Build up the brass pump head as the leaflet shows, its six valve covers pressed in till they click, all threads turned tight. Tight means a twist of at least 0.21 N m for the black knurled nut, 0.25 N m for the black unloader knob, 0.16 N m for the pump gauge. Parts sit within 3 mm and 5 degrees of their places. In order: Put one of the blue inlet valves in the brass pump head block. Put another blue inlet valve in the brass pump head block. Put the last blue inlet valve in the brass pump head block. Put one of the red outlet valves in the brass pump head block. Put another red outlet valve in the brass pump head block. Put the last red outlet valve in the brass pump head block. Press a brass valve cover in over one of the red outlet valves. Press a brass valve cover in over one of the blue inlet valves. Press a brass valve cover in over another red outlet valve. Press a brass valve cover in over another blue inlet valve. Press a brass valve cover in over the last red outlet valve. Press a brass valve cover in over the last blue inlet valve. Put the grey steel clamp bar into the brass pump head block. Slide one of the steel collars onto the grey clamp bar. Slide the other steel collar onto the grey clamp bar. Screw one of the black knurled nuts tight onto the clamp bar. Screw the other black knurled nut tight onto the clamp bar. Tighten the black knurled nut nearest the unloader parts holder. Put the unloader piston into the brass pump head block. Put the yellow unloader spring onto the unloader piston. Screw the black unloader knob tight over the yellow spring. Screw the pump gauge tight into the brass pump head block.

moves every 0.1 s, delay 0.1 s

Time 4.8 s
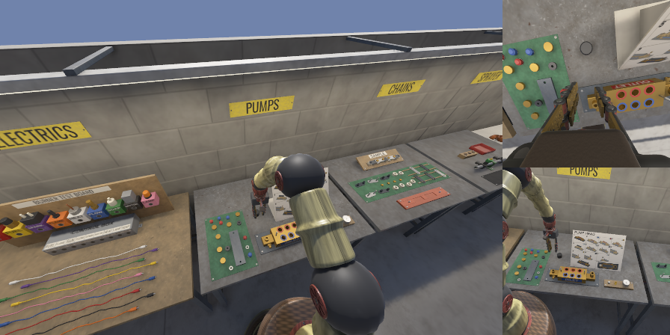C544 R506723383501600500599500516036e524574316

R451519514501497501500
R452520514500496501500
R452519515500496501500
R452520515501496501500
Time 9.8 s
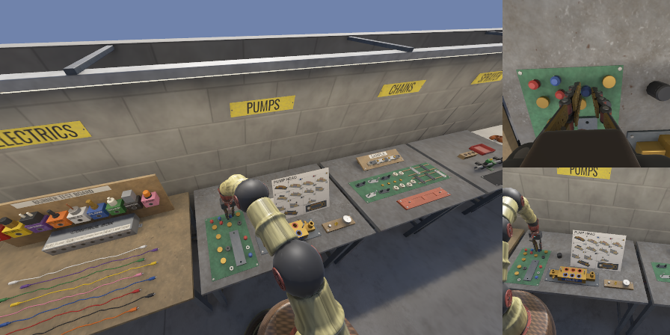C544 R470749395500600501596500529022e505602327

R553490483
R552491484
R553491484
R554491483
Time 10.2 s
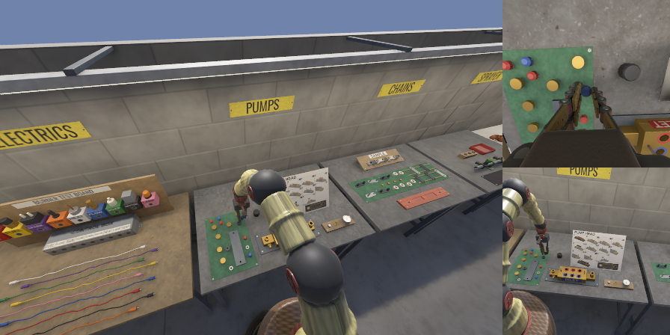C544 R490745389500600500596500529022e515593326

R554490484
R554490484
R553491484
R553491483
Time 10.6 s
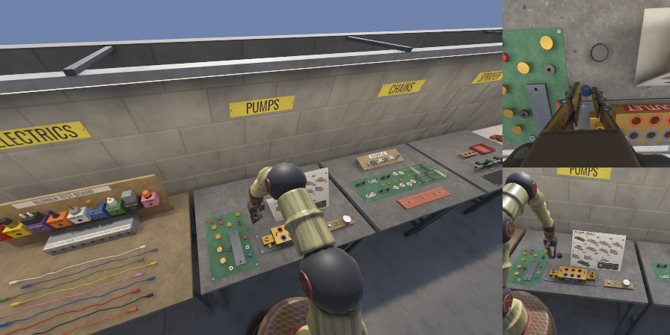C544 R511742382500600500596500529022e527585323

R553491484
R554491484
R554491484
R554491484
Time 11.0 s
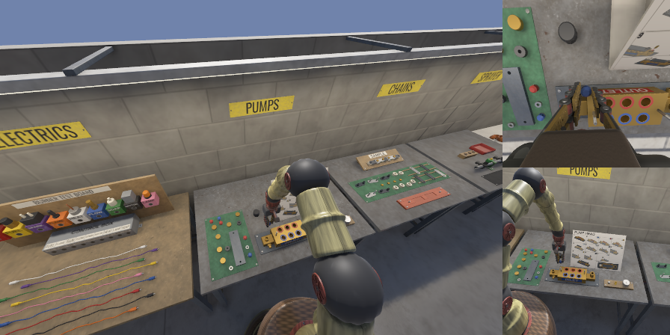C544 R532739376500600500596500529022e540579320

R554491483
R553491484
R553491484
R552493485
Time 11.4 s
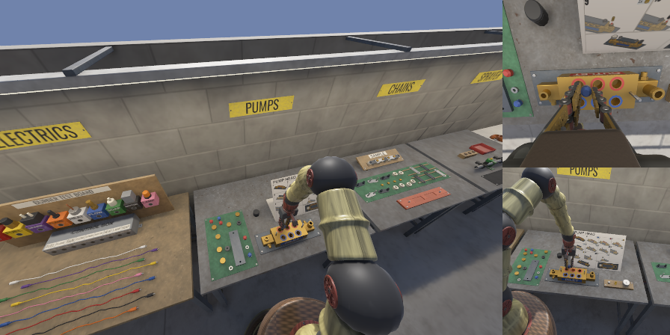C544 R553736370499600501596500529022e552575316

R546501487
R535510489
R520515493
R507513498
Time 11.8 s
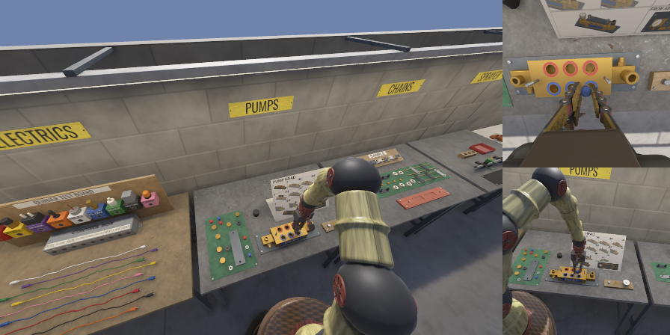C544 R569738365499600500596501529022e560577316

R500507500
R498502499500500500500
hold
hold
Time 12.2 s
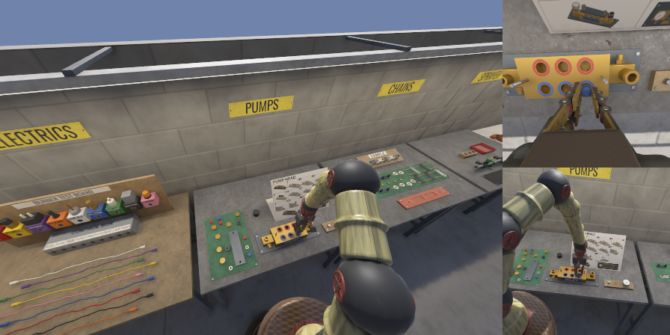C544 R570741364500600500596500529022e561578317

hold
R501499500
R502500500
R502502499
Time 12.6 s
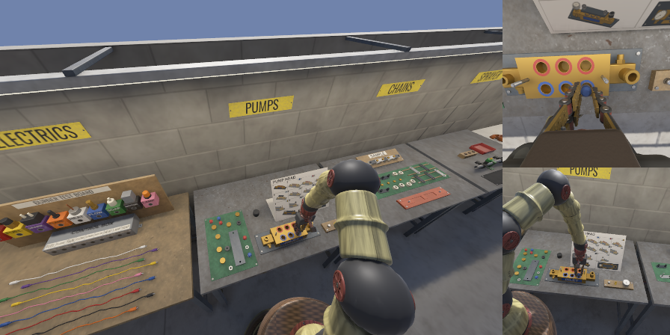C544 R570741365500600500596500529022e561579318

R501503499
R500504499
R500504499
R500505498
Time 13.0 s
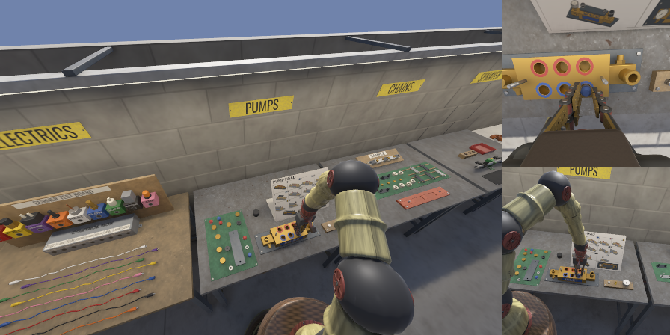C544 R571743365500600500596500529022e561580318

R500505499
R501503499
R501501499
hold
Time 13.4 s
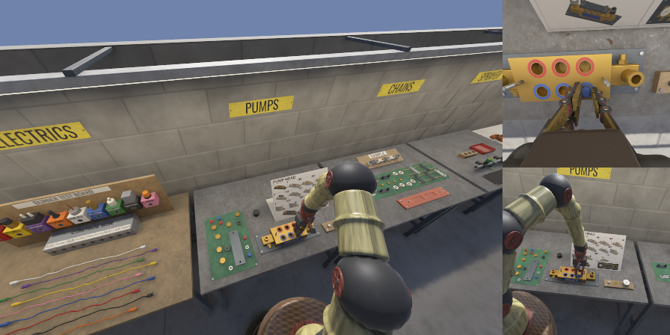C544 R571745365500600500596500529022e562582319

hold
hold
R500498499500500500510
R500498499500500500509
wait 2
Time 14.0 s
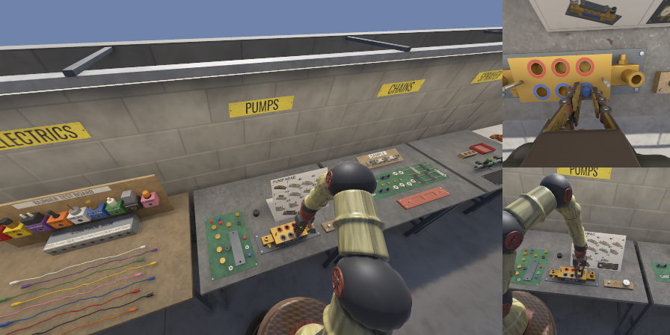C544 R571745365500600500596500529026e562582319

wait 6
R500499499
hold
hold
hold
R500490498
R498482499500500500504
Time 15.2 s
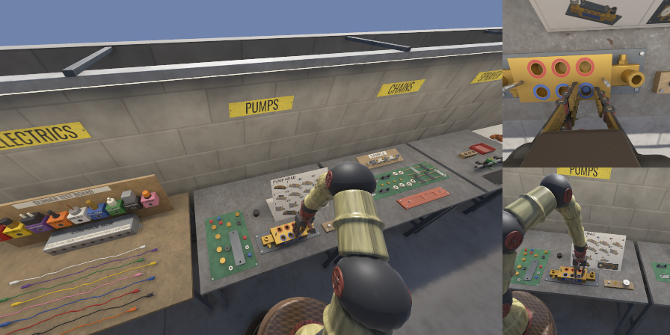C544 R570745365500600500596500529031e561581319

R485474503
R470474505
R455481510
R447493512
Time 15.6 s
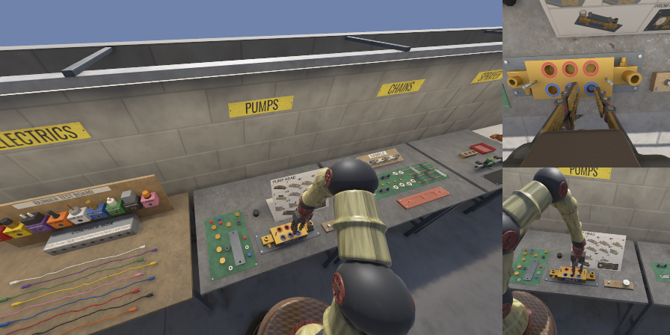C544 R562736367500600500596500529035e554575316

R444501513
R444503513
R445503512
R445502512
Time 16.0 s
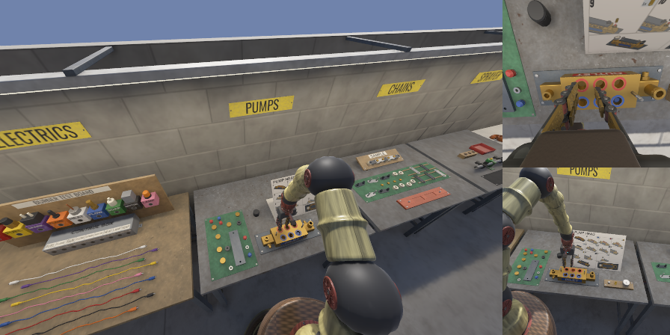C544 R540737372501600499596500529035e541578319

R446502512
R445502512
R445503512
R445503512
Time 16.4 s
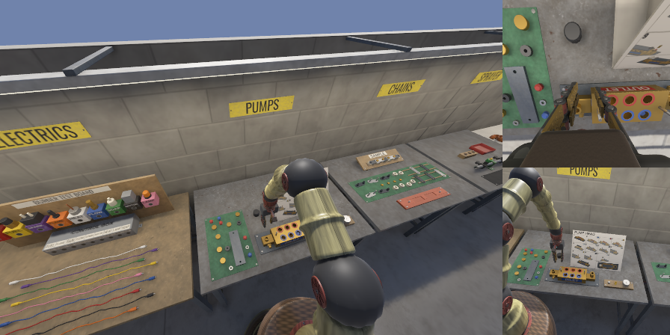C544 R518738378501600499596499529035e528582321

R446503512
R446502512501500501500
R446501513
R445502512
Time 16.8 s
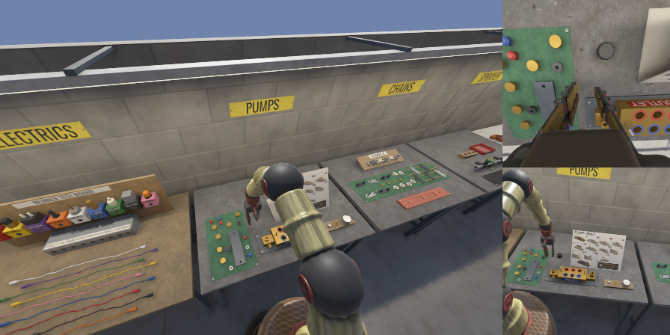C544 R496740384501600500596499528036e515588322

R446502512
R446502512
R446502512
R445502512
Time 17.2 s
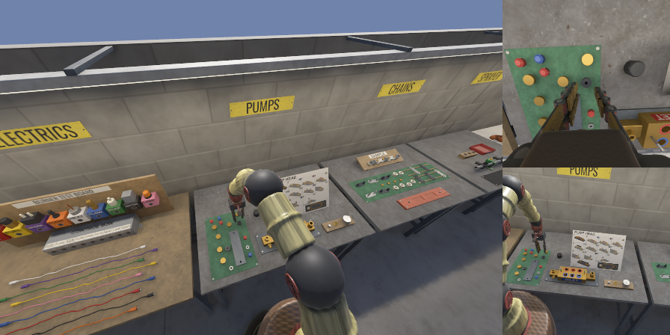C544 R474741389501600500596499529035e504596324

R446503512
R448504512
R456511509
R466516507
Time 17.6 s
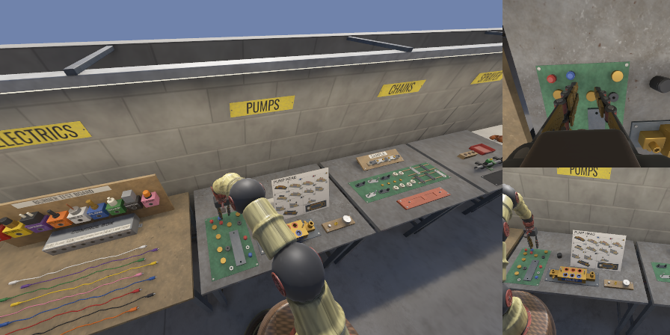C544 R452744395501600500596499529036e493608325

R483518503
R495513501
R502506499
hold
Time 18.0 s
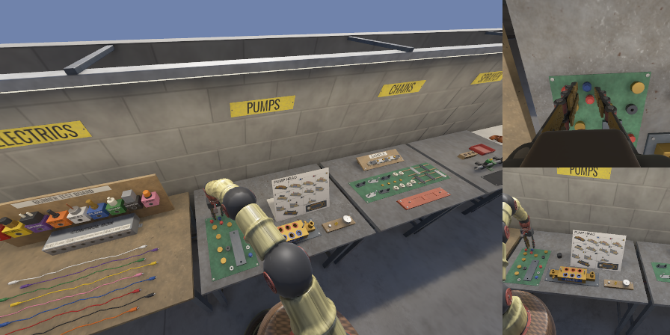C544 R445751396501600500596500529035e491616326

hold
hold
hold
R501507499
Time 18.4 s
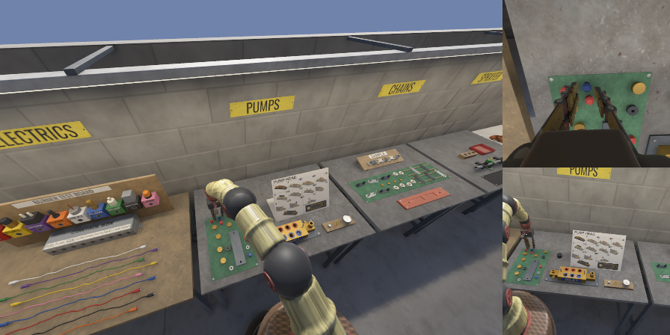C544 R445751396500600500596500529035e490616326

R502514499
R502516499
R501508500
R501503499
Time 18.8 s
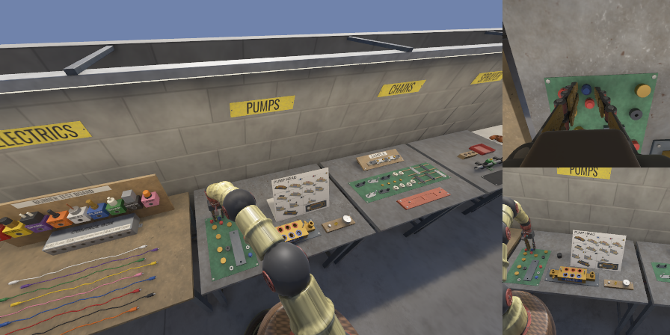C544 R445756397500600500596500529035e490620327

hold
hold
R501497498500500500482
hold
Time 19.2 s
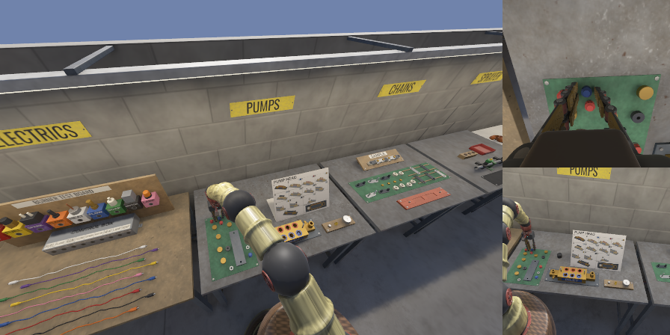C544 R445757397500600500596500529035e490621327

R501498499
hold
hold
hold
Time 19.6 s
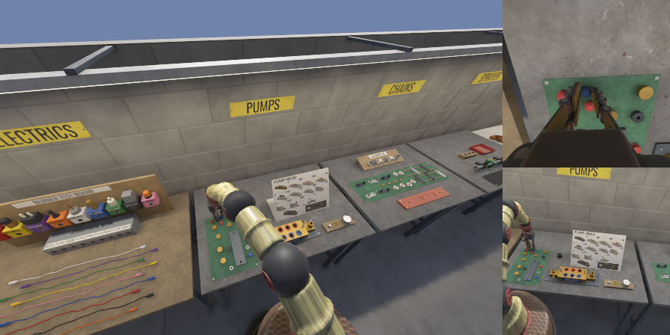C544 R445757397500600500596500529023e490621327

hold
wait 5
R502497498
hold
hold
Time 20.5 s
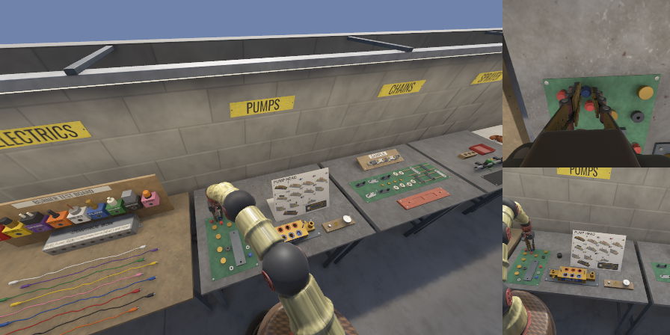C544 R446757396500600500596500529022e490620327

hold
R501490499
R502480499
R509466497
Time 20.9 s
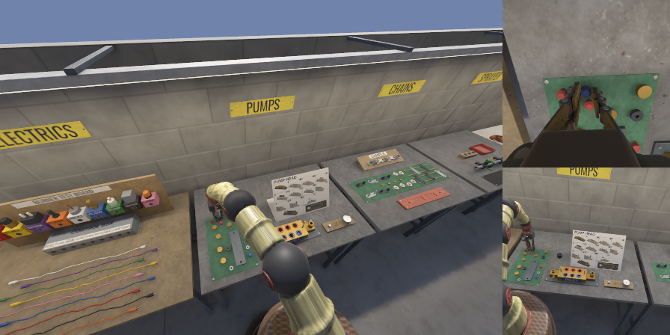C544 R446754396500600500596500529022e491618326

R519461493
R533465489
R545475485
R552485484
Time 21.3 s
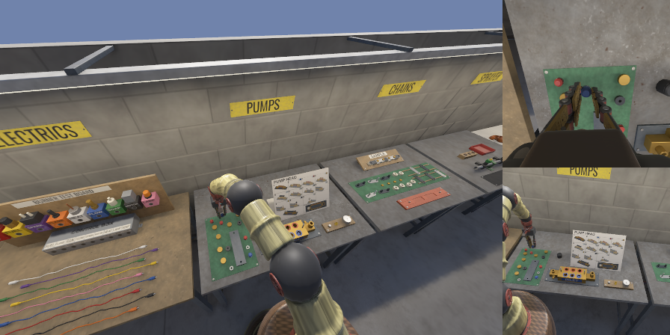C544 R457741393500600501596500529022e497601324

R554490484
R554493483
R554493483
R554492483
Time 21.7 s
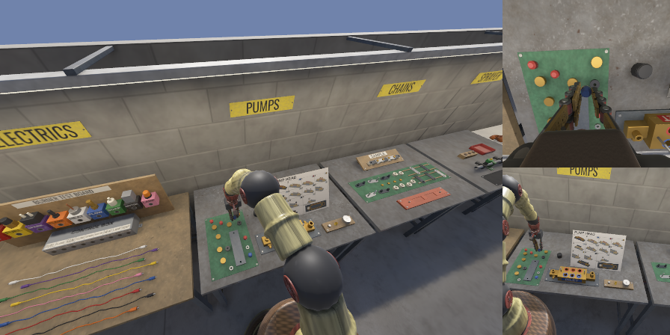C544 R478738386499600500596500529022e508590322

R554493483
R554493483
R554493483
R554493483
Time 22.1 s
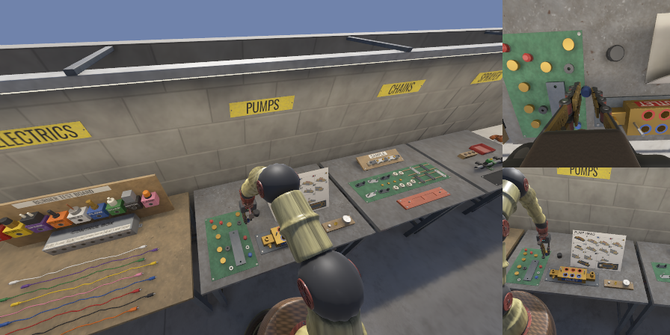C544 R500736380499600500596500529022e520582319

R554493483
R554493483
R554492483
R554493483
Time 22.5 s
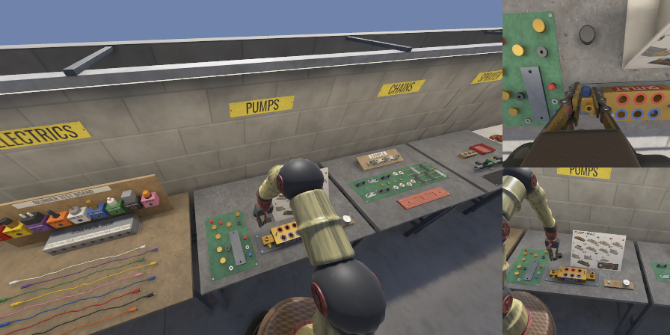C544 R521734373499600500596501529022e532576316

R554492484
R554493483
R554493483
R554496483
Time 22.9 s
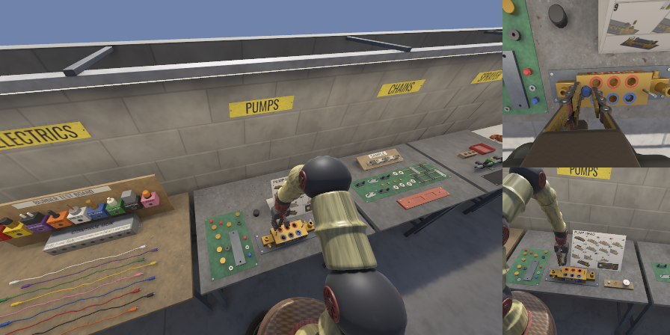C544 R542732366499600500596501528022e544572313

R552500485
R540512488
R525523492
R511524496
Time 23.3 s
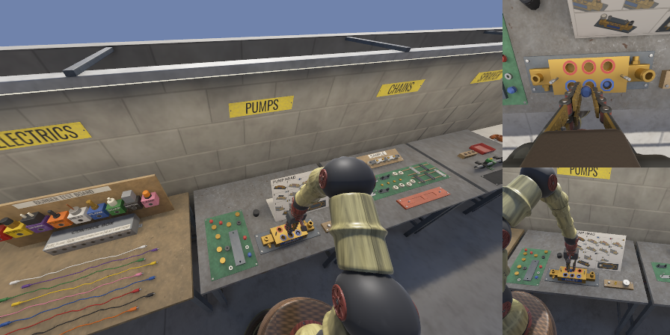C544 R558736362499600500596501528022e553574314

R503517499
R500507499
hold
hold
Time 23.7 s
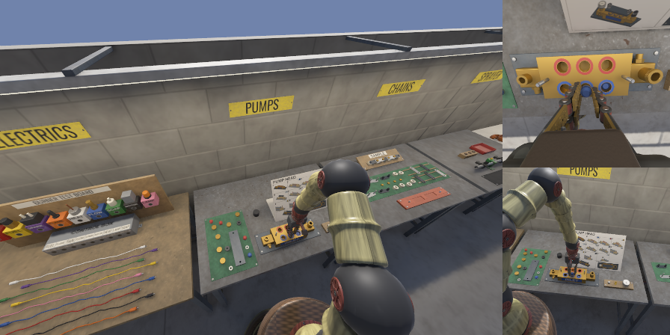C544 R559741361500600500596500529022e554577315

hold
hold
hold
R500499500
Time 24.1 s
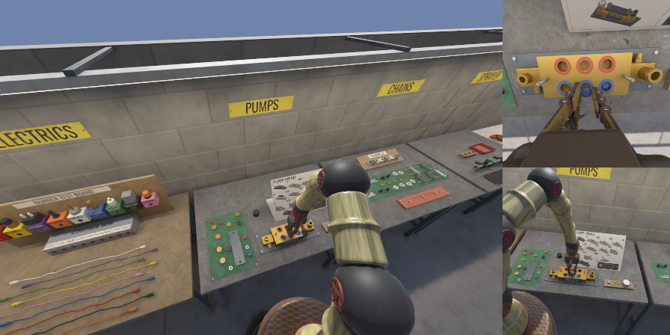C544 R559741361500600500596500529022e554577316

R500499500
hold
R500499499
hold
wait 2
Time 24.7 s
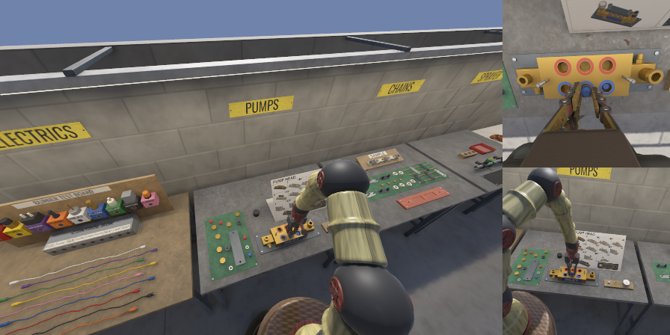C544 R559741362500600500596500529022e554578316

R501499499
R501500499
R501502499
R501503498
R501504498
R501504499
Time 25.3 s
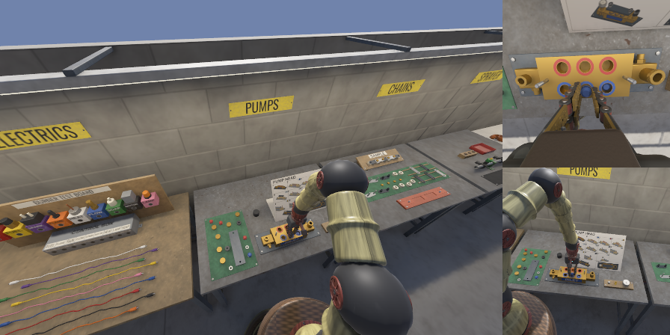C544 R559743361500600500596500528022e554579317

R501504499
R501504499
R501503499
hold
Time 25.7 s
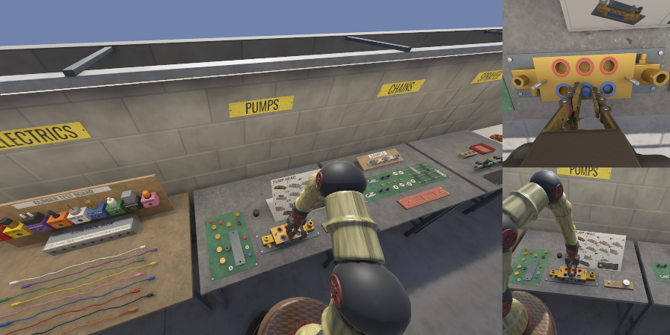C544 R559745361500600500596500528022e554581318

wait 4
R501498498
hold
hold
R501498498500500500510
R501498498500500500509e502502508
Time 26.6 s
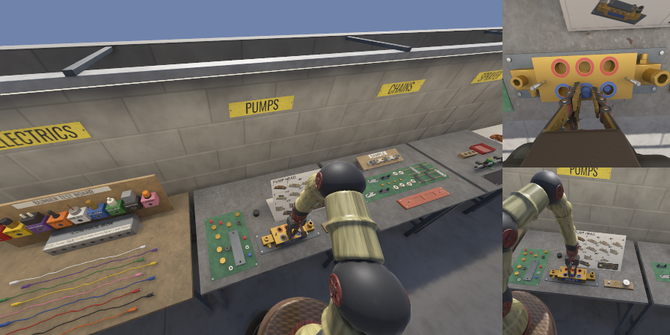C544 R559745361500600500596500528022e554580318

Re501502506
hold
hold
hold
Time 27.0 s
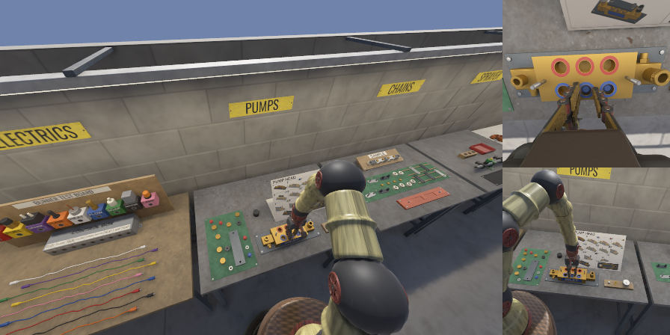C544 R559746361500600500596500528032e554580319

hold
hold
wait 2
R501490499
R500479499500501500504
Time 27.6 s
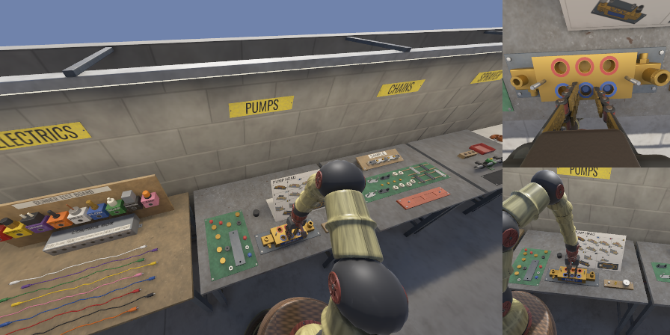C544 R559745361500600500596500528031e554580318

R496464498500505500500
R489457494500511500500
R472466488500520500500
R456483482500528501500
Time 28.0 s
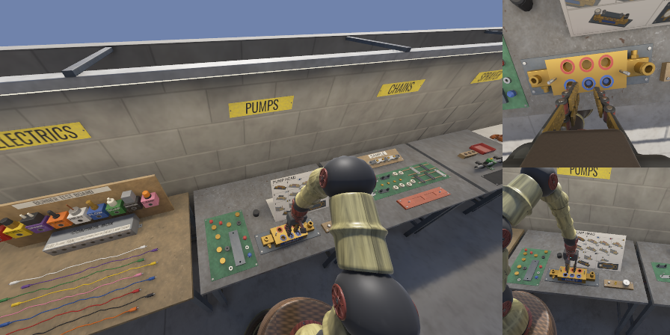C544 R554731360500600501599500514036e550569310

R447501478499532501500
R446510479499533501500
R446515478499533501500
R447515478500533501500
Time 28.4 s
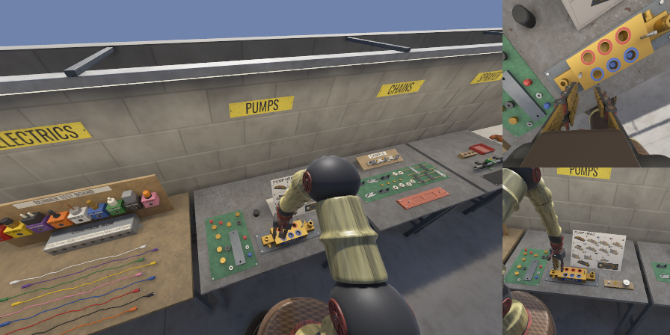C544 R533733352500600500595499469035e538569308

R447514478500533501500
R447515477500533501500
R447516477500533501500
R449518478500532501500
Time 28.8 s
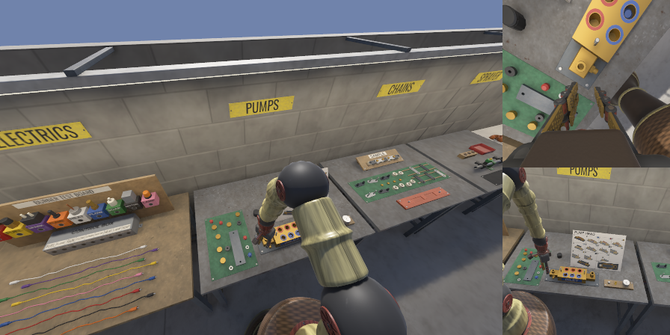C544 R511740343501600500571499430035e523572308

R457521482500528501500
R468524486500523501500
R483523491500514502500
R494517496
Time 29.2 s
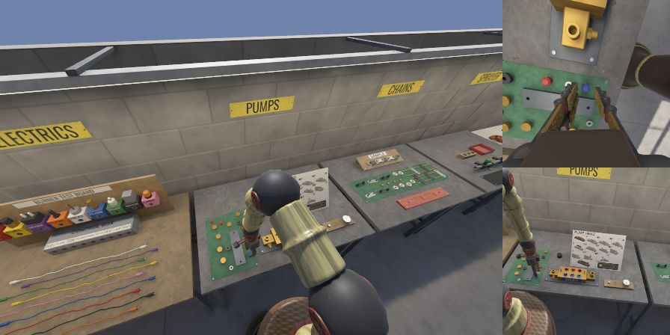C544 R498749338501600500545499411035e512580309

R501508499500501501500
R502502499
hold
hold
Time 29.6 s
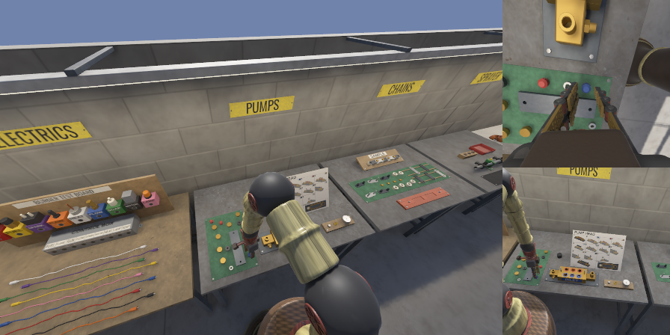C544 R498751338500600500544499410035e511582310

hold
R500507499
R501514499
R501515499
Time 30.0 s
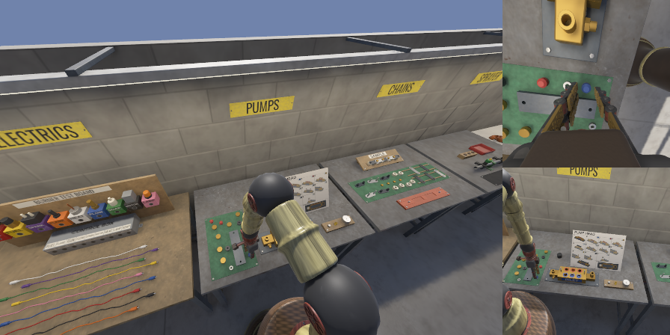C544 R497754338500600500545500410035e510585312

R501510499
hold
hold
hold
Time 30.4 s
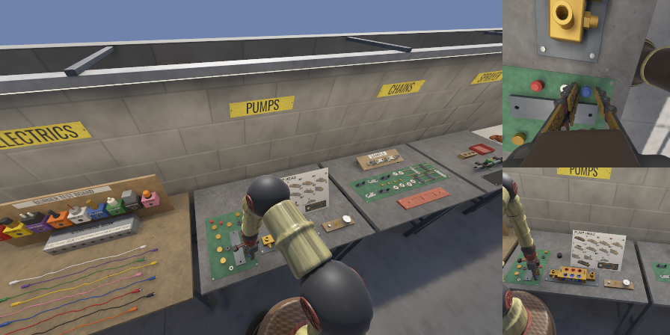C544 R497757338500600500545500410035e510587313

R501498499500500500482
hold
hold
R501499499
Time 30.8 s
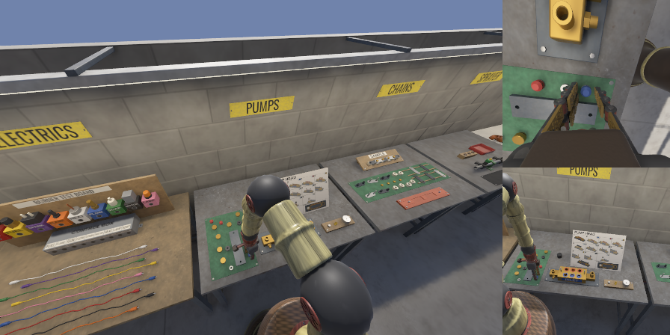C544 R497757338500600500545499410031e510587313

hold
hold
hold
hold
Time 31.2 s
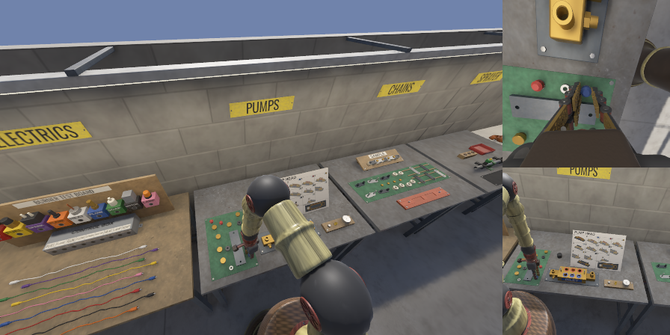C544 R497757338500600500545499410022e510587313

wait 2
R503492500501499500500
R508484502501498500500
R519476507500494501500
R532472511499489500500
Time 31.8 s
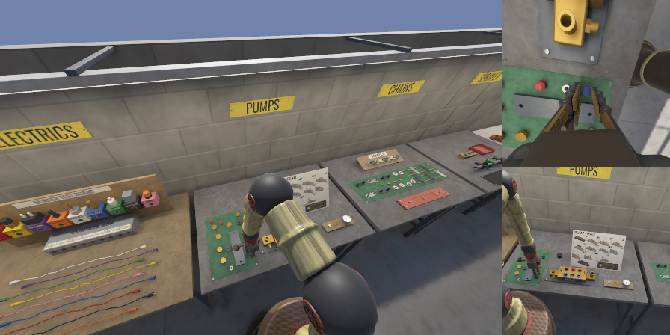C544 R501752339500600500548500412022e514583312

R540470515500486500500
R543470517500486500500
R542471517500486499500
R543472516500485499500
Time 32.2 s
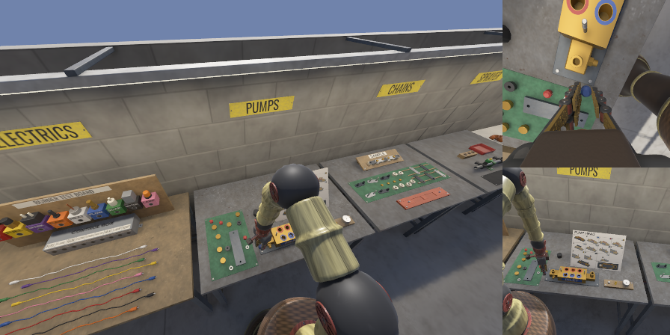C544 R516741346499600500564501423022e527574310

R543472516500485499500
R543471517500486499500
R544471516500486499500
R543475517500485499500
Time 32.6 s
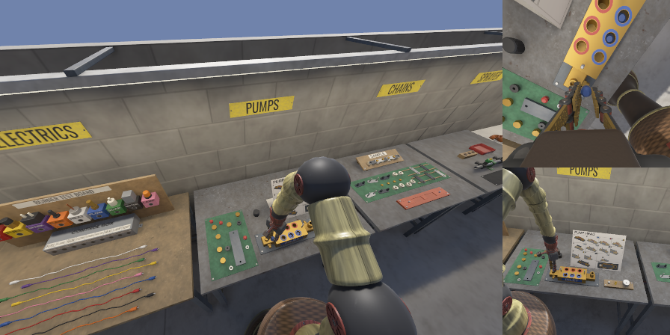C544 R533730353499600500578501438022e539566307

R540492515500486499500
R535511513500488499500
R522527508500492499500
R509533503
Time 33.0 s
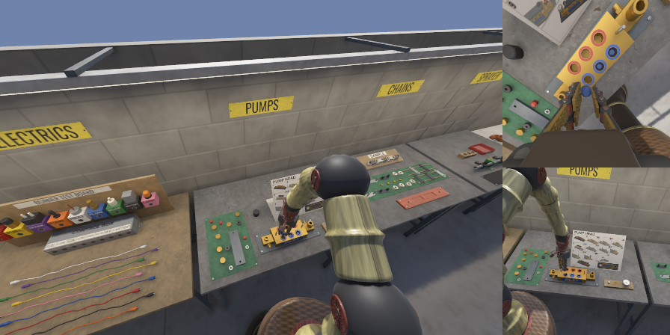C544 R546732358499600500588501452022e546570311

R501528499
R499518498
hold
R501501498
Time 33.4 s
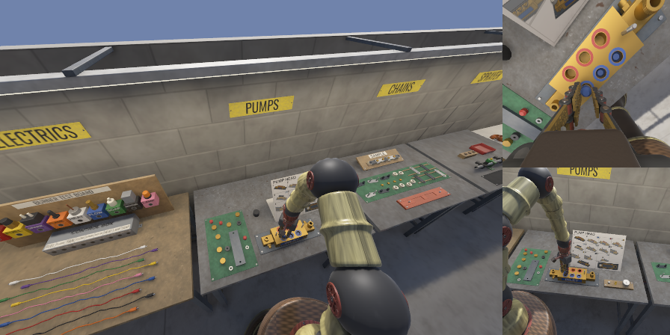C544 R547741358500600500588500452022e547576315

hold
R501499499
hold
hold
